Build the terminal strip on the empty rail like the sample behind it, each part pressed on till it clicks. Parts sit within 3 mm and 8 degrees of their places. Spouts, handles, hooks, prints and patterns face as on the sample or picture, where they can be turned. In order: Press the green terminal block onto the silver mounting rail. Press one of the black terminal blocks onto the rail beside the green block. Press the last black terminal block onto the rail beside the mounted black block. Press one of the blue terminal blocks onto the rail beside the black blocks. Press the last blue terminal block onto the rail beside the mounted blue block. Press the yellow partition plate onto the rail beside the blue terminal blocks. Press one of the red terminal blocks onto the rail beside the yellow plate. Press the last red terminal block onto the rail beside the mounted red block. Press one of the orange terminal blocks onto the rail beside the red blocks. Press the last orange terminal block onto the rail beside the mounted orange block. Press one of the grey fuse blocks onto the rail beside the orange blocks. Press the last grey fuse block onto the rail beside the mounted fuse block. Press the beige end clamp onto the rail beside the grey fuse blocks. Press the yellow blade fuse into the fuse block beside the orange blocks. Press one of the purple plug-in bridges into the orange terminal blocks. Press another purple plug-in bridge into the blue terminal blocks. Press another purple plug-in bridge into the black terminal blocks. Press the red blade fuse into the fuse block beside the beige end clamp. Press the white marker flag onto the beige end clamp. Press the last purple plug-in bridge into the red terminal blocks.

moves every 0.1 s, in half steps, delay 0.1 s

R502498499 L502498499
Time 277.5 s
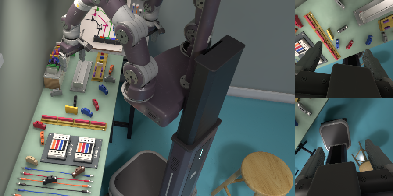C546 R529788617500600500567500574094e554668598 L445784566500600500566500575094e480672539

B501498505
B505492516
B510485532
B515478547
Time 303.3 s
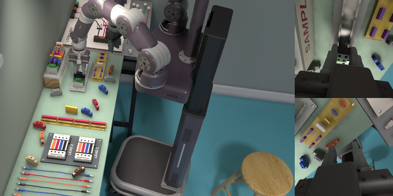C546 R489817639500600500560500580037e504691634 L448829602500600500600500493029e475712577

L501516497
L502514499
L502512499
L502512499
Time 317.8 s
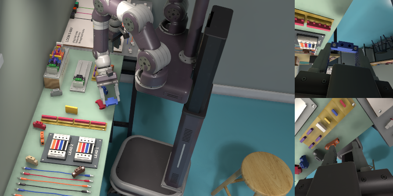C546 R489817639500600500560500580037e504691634 L493817543530577444595483527056e481704572

L533524535526458503500
L499532538530464516500
L469538536530470528500
L448536530527476536500
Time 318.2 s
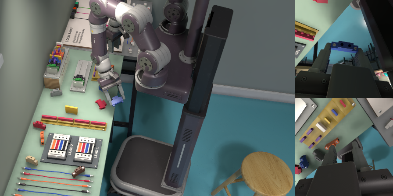C546 R489817639500600500560500580037e504691634 L496823551538587469586480548056e478703567

L439528526526478538500
L435520526525480541500
L435514526525480541500
Re502500499 L435506526526480538500e488498481
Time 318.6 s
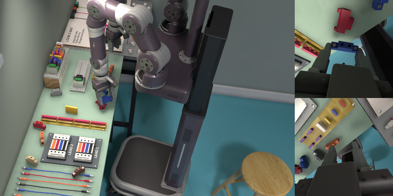C546 R489817639500600500560500580037e504691634 L483828556515598491581494559056e476702561

L433498527528480538500
L435490526527480536500
L437484525529480535500
L439476522529482535500
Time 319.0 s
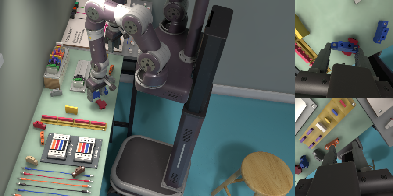C546 R489817639500600500560500580037e504691634 L467827562485598513570502571056e475701556

L443472520528484533500
L446470518527486531500
L448470517527488531500
L452478515527490531500
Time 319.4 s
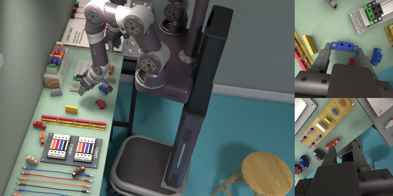C546 R489817639500600500560500580037e504691634 L457822566464589526563502578056e474701552

L454490512527490531500
L464512509524492526500
L475534504517494521500
L486550503511496513500
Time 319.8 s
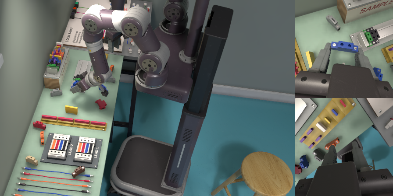C546 R489817639500600500560500580037e504691634 L448822568445574538557500582056e472709549

L496558500505498506500
L500560500
L504556498
L504534500
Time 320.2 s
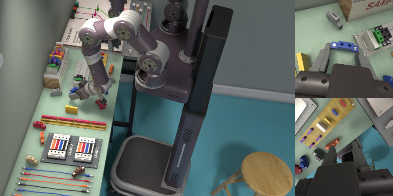C546 R489817639500600500560500580037e504691634 L446834569441570540556500583056e469724549

hold
hold
hold
L504504498
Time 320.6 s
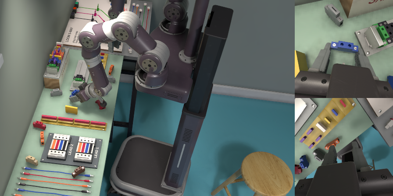C546 R489817639500600500560500580037e504691634 L446837569441570540556500583056e469729549

L503510496498500501500
L501512497
L502508499
hold
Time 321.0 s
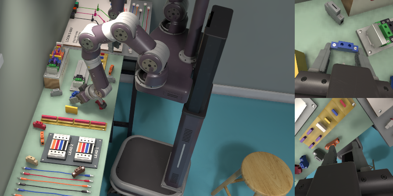C546 R489817639500600500560500580037e504691634 L446840568441571539556501583056e469730549

L502500499
hold
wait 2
L502502499
L502508499
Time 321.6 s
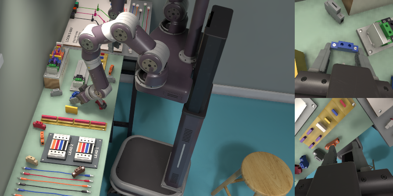C546 R489817639500600500560500580037e504691634 L446840568441571539556501583056e469732549

L502510499
L502498499
hold
hold
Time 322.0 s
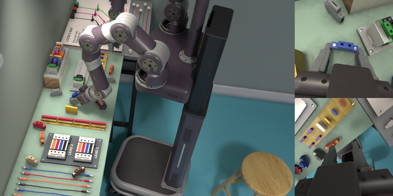C546 R489817639500600500560500580037e504691634 L446841568441570540556501583056e469732549

hold
hold
hold
L502498499500500500527
hold
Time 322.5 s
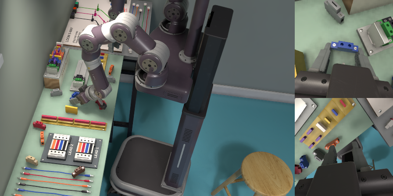C546 R489817639500600500560500580037e504691634 L446841568441571539556501583060e469732549

hold
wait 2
L505496497
L509492496
L513486494
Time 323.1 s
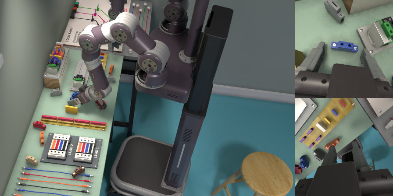C546 R489817639500600500560500580037e504691634 L446841568441571539556501583083e469732549

L515480490
L517478489
L517478489
L514486493
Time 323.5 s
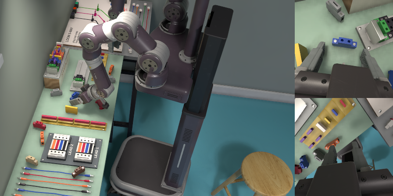C546 R489817639500600500560500580037e504691634 L449837566441571539556501583083e469729548

hold
hold
hold
hold
L505488497497500495500
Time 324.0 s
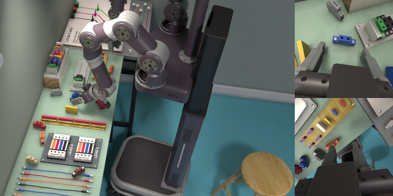C546 R489817639500600500560500580037e504691634 L451836566441571539556501583083e469727547

L512480496494498487500
L517490498486496480500
L521506498480496474500
L517510498475496468500
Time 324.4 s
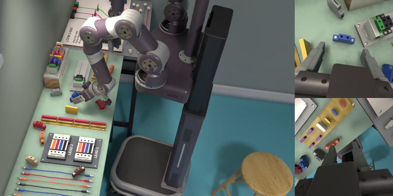C546 R489817639500600500560500580037e504691634 L453833565447577535555500583083e470721549

L509506500473496464500
L496494504473498464500
L483482506476500465500
L471472510478502466500
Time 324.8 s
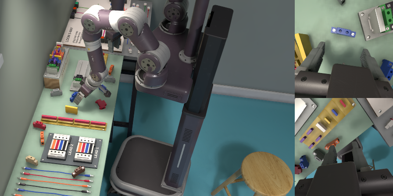C546 R489817639500600500560500580037e504691634 L454835566467593518553502585083e471712556

L466468513480504470500
L465468515485504474500
L468472516488502477500
L473490513491502482500
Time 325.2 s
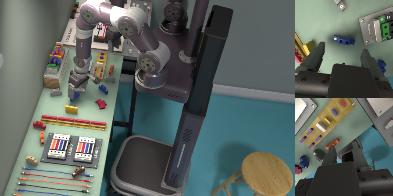C546 R489817639500600500560500580037e504691634 L448829568489599505556502583083e470704557

L482506509494502487500
L491508504496500493500
L498502501
hold
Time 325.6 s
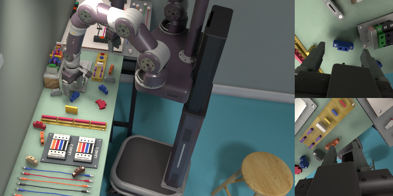C546 R488817639500600500560500580037e504691634 L443828571499600500556500583083e468706559

hold
L500506500500500500462
L500516500
L500522500
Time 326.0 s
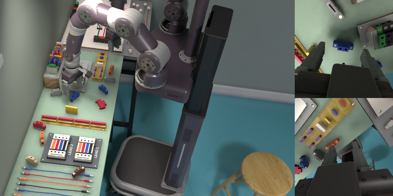C546 R489817639500600500560500580037e504691634 L443829571500600500556500583077e467707559

L503524501
L503522501
L502520499
L500512500
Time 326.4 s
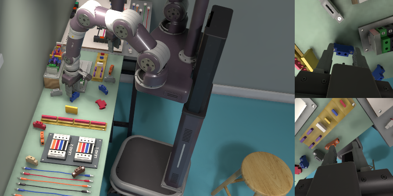C546 R489817639500600500560500580037e504691634 L443834571500600500556500583045e466712560

hold
L502500499
L502500499501500502460
L502498499503500501460
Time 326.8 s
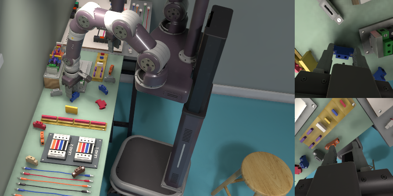C546 R489817639500600500560500580037e504691634 L443836571500600500556500583045e466713560

L502498499502500499460
hold
hold
L502498499498500501465
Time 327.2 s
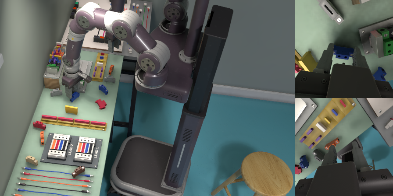C546 R489817639500600500560500580037e504691634 L443836571500600501556499583035e465713560

hold
hold
hold
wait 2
L502484499
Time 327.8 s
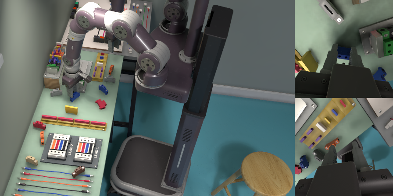C546 R489817639500600500560500580037e504691634 L443836571499600500556500583029e466713560

L502466499500502500500
L501446502500514500500
L503434505500528500500
L506430521500542500500
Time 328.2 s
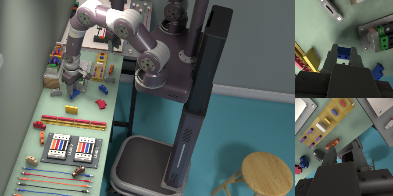C546 R489817639500600500560500580037e504691634 L443830571499600501559500580029e467708559

L509436540500552500500
L512454559500558500500
L512476572499558498500
L513492580500558500500
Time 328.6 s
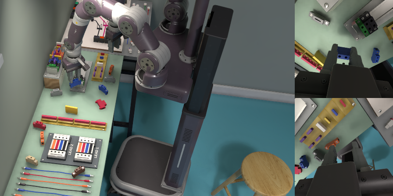C546 R489817639500600500560500580037e504691634 L445817579499600501584500554029e473698562

L513502580500556500500
L513506579502554499500
L512510572502552499500
L511510557503542501500
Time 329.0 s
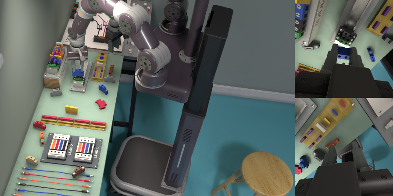C546 R489817639500600500560500580037e504691634 L447817596500600500599500516029e477701572

L506508539501528502500
L504504521501514502500
hold
hold
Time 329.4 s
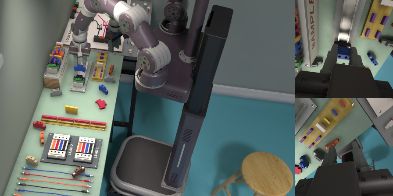C546 R489817639500600500560500580037e504691634 L449819606499600500600501493029e478705577

L501498497502500499500
hold
L501498497500500500500
hold
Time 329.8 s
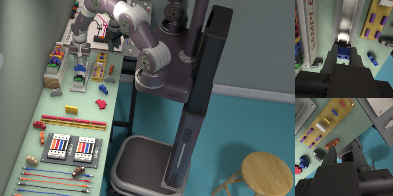C546 R489817639500600500560500580037e504691634 L449819606500600501600500492029e478705577

hold
L502506499
L502516499
L502524499
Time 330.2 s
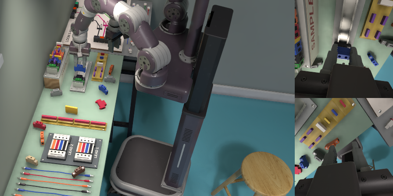C546 R489817639500600500560500580037e504691634 L449820606500600501600500492029e478705577

L500530500
L501532497
L502532495
L502526495
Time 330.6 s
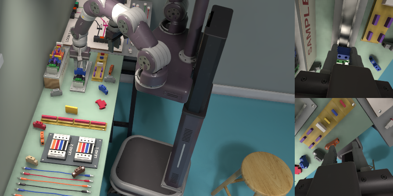C546 R489817639500600500560500580037e504691634 L449826606500600501600500492029e477711578

L503522496
L501516497
L501514497
L502512499
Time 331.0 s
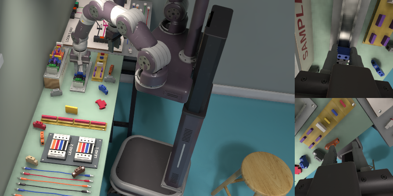C546 R489817639500600500560500580037e504691634 L449831605500600501600500492029e476715579

L502514499
L502516499
L502520499
L502526499
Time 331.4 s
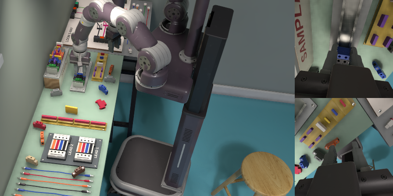C546 R489816639500600500560500580037e504691634 L448833605499600500600501492029e476717579

L502526499
L502520499
L502512499
L502502499
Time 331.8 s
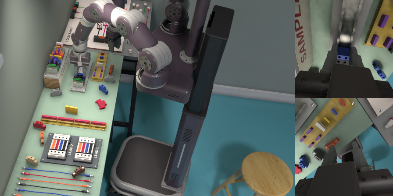C546 R489816639499600500560500580037e504691634 L448833605499600500600501492029e476718579

L502494499
L502492499
hold
hold
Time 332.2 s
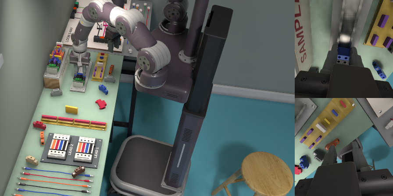C546 R488817639500600500560500580037e504691634 L448833605500600500600500492029e476717579

L502490499
L502498499
hold
hold
hold
